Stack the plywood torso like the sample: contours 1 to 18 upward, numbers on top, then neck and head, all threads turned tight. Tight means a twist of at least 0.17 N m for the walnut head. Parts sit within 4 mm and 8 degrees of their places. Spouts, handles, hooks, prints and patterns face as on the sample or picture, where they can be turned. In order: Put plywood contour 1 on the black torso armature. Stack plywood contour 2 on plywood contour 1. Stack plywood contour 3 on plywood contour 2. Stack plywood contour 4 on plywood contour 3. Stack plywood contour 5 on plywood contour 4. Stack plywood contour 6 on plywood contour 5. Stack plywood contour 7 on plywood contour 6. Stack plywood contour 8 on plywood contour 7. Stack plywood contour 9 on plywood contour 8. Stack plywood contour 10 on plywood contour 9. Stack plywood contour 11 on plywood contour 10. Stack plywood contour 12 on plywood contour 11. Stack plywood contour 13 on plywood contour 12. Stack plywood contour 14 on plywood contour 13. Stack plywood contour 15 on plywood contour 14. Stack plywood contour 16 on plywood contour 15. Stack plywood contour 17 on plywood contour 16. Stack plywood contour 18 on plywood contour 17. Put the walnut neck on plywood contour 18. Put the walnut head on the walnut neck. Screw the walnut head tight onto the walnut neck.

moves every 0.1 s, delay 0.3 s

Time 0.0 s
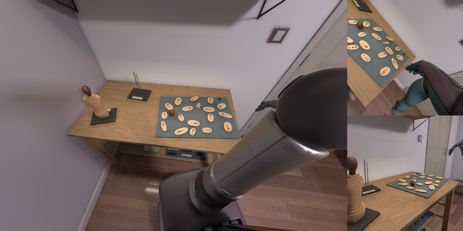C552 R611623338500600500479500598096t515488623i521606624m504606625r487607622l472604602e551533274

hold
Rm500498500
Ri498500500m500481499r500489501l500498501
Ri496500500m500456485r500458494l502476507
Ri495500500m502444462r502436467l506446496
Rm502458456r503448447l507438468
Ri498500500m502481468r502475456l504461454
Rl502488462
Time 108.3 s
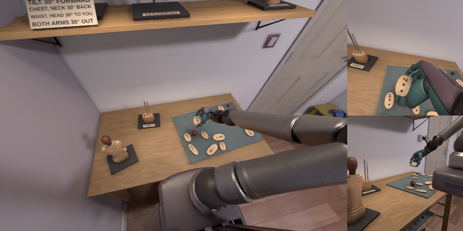C552 R536655359455589498496500600038t515511624i515583625m506545562r490543556l478542551e592554271

R461486508500475500500
R460486507500475500500
R459486507500475500500
R459486507500475501500
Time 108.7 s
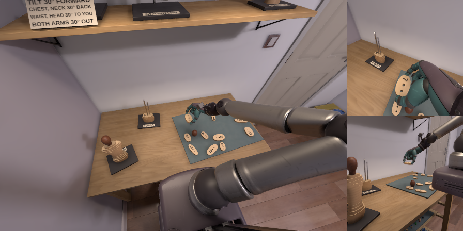C552 R522650361457589484466500594038t515511624i515583625m506545562r490543556l478542551e596560282

R459487507500475501500
R459487507500475501500
R457487507500475500500
R456487507500475500500
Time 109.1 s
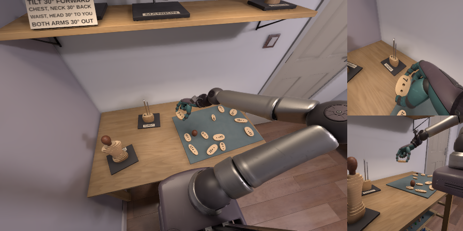C552 R511646363462589474444500583038t515511624i515583625m506545562r490543556l478542551e597563291

R455488507500475500500
R454488507500475500500
R453489507500475501500
R452490506500475501500
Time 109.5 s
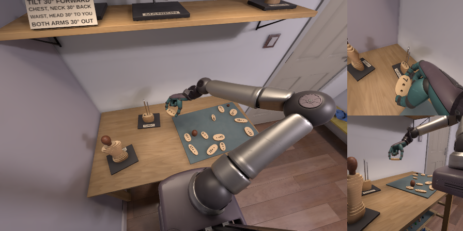C552 R498642365471589464423500564038t515511624i515583625m506545562r490543556l478542551e593569306

R450491507500475500500
R448493507500475500500
R445494508500475500500
R442496509500475500500
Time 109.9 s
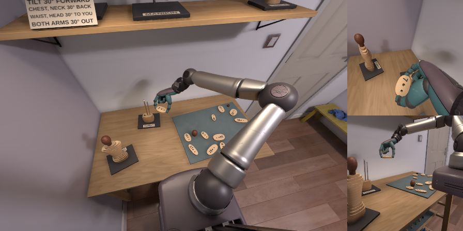C552 R482638367483588457407500537038t515511624i515583625m506545562r490543556l478542551e580576326

R438499510500475500500
R436501512500476500500
R440505513500481500500
R449507514500486500500e428529519
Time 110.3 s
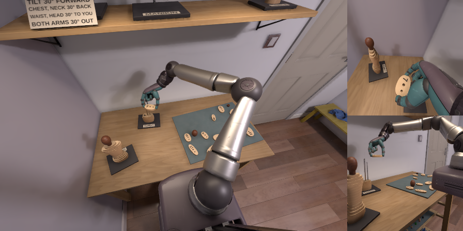C552 R465636370496588453401500510038t515511624i515583625m506545562r490543556l478542551e560583340

R465506511
R481504508
hold
R499500502
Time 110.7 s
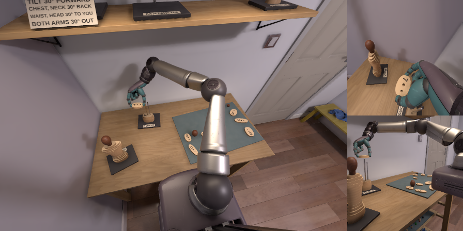C552 R449637374505588453400500490038t515511624i515583625m506545562r490543556l478542551e541590347

hold
hold
hold
hold
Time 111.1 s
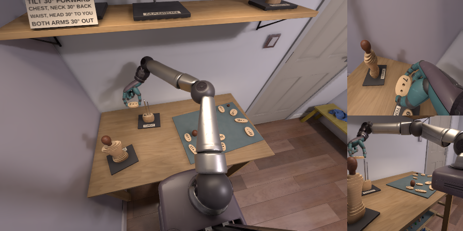C552 R444639376506588453401500487038t515511624i515583625m506545562r490543556l478542551e534593348

hold
hold
R502498499
R503498499
Rt499519498i502481498
R502499499
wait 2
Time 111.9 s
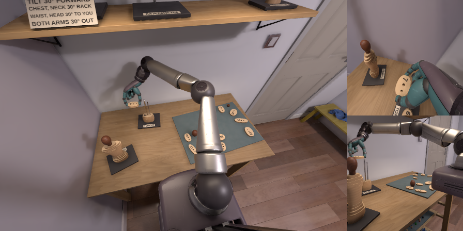C552 R444638377506588453401500488038t515511624i515583625m506545562r490543556l478542551e534593348

R505499504t503519498
R510499509
R516500517501501500500
R521501522501501499500
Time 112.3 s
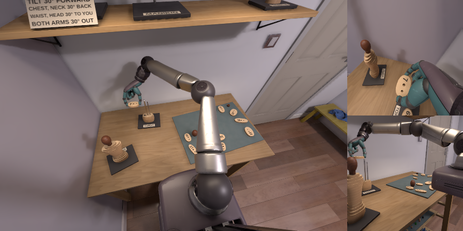C552 R444638377506588453401500488038t513511624i515583625m506545562r490543556l478542551e534593348

R523502526500502499500
R523502526
R520502522
R517502517
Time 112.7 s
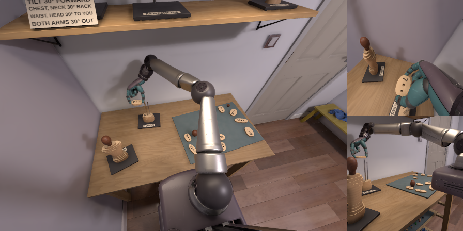C552 R450639384506588454401501489038t514511624i515583625m506545562r490543556l478542551e534594349

R512503511501500499500
R508504507501500498500
R504505503
R502506501500500497500
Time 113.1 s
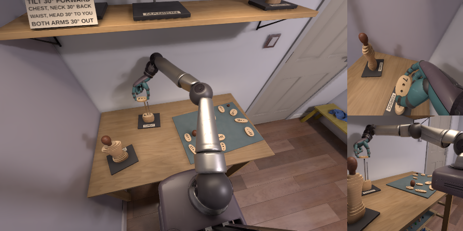C552 R455640390506588453401501490038t514511624i515583625m506545562r490543556l478542551e533596349

R500507500501500497500
R499508499501500496500
R499509498
R500510498
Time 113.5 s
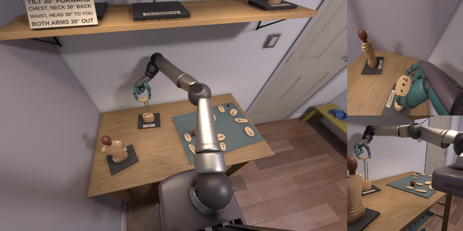C552 R456642391508588454401504490038t514511624i515583625m506545562r490543556l478542551e531597349

R501510499500500502500
R502511499499500504500
R502512499499500505500
R502514499
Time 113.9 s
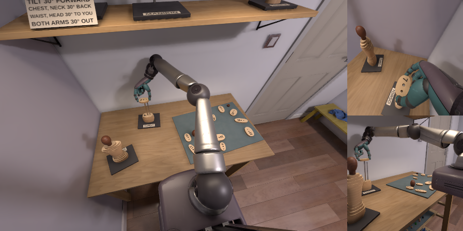C552 R456645391511588454401507490038t515511624i515583625m506545562r490543556l478542551e530598349

R502521499
R502530499500500501500
R502543499e504525503
R501553499
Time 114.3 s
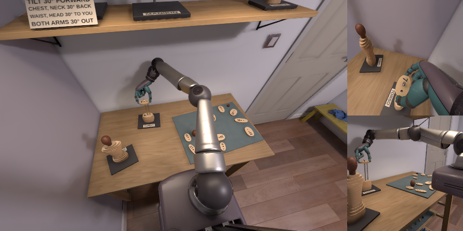C552 R456650391507588454401502490038t515511624i515583625m506545562r490543556l478542551e532601350

R501559499t503519497i501482498
R501559499
R501549498
R501536498t501515499i501486499
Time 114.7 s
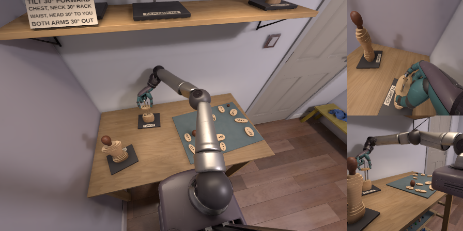C552 R456665391506588453401502490038t515511624i515583625m506545562r490543556l478542551e533609351

R501521499t500505500i501495500
R501512499t500499500i500501500
R501505499t500497500i500503500
Rt500495500i500505500
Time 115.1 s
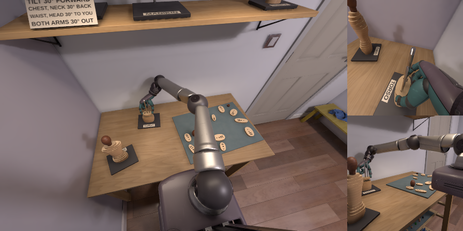C552 R456679391507588453401502489039t515510624i514583625m506545562r490543556l478542551e532616352

Rt500485500i500515500m500499505r500498504l500498504
Rt500487500i500512500m500499506r500499504l500499503
Rt500492500m500500506r500498507l501498506
Rm500500506l501499503
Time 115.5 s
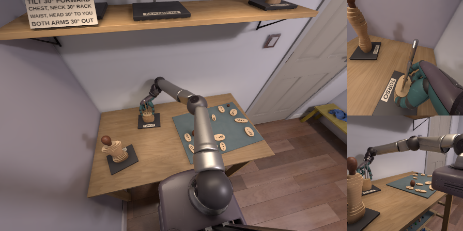C552 R456680391506588454401502489049t515504624i514591626m506545563r490543556l478541551e532617352

Rm500499505r500500504l500500502
Rm500499504r500500502l500500502
R501498500m500499503r500500502
R500491504
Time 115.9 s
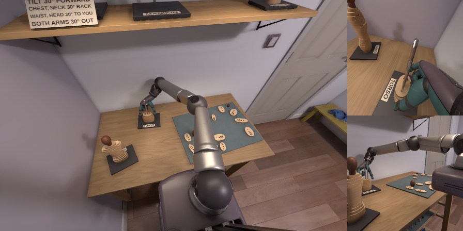C552 R456680391506588454401502489061t515495624i514598625m506544571r490541563l479539556e532617352

R501483509500502501500r500500502l500500502
R508472514500506501500
R519466517500511500500l501500501
R535464513501516500500
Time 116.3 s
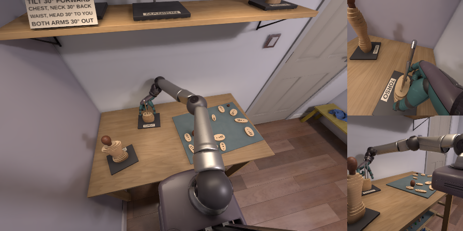C552 R456679392506588454401502490060t514495624i514598625m506543574r490541565l478539558e531617352

R548467507500520500500t501506500i501494500e569471491
R558472499500522500500t501512500i501488500
R561478493500523501500t500506500i500494500
R559481488500524501500t500506500i500495500m500500499r500500499
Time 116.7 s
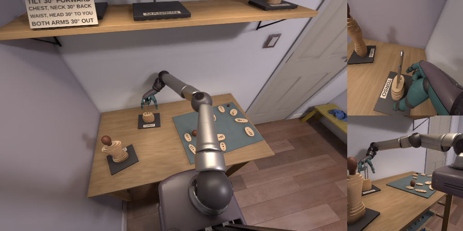C552 R464668397499589454400502505058t515497624i515597625m506543574r490541566l479539559e542609351

R557484485500525500500t500503500i500497500m500501500r500499500
R555486483500525500500t500506500i500494500m500500499r500499499
R553487482500524500500t500502500i500498500m500500501r500499500e560471456
R551489481500524500500t500506500i500494500m500500499r500500499e554473454
